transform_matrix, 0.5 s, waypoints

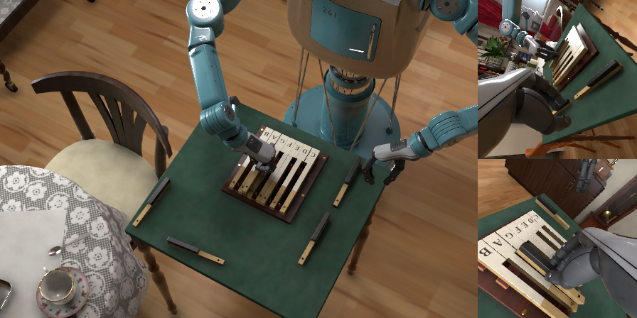R 558 -32 869, -7 -4 -100, -5 100 -3, 7, tips 15 34 125, 21 57 125, 4 56 124. L 482 267 919, 41 2 -91, -31 94 -11, 22, tips 15 -28 124, 21 -66 125, 5 -65 125. Base. Camera 1291 390 2406, -41 -27 -87, -49 87 -4
right matrix: -0.996 -0.054 -0.070 0.558 -0.051 0.998 -0.038 -0.032 0.072 -0.034 -0.997 0.869; gripper: 0.007; thumb: 0.015 0.034 0.125; index: 0.021 0.057 0.125; middle: 0.004 0.056 0.124
left matrix: -0.859 -0.313 0.405 0.482 -0.332 0.943 0.025 0.267 -0.390 -0.113 -0.914 0.919; gripper: 0.022; thumb: 0.015 -0.028 0.124; index: 0.021 -0.066 0.125; middle: 0.005 -0.065 0.125
base: 0.000 0.000 0.000

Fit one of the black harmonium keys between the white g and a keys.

right matrix: -0.998 -0.053 -0.047 0.557 -0.051 0.998 -0.038 -0.033 0.048 -0.036 -0.998 0.858; gripper: 0.000; thumb: 0.016 0.047 0.121; index: 0.020 0.050 0.122; middle: 0.004 0.050 0.121
left matrix: -0.859 -0.313 0.405 0.482 -0.332 0.943 0.025 0.266 -0.390 -0.113 -0.914 0.919
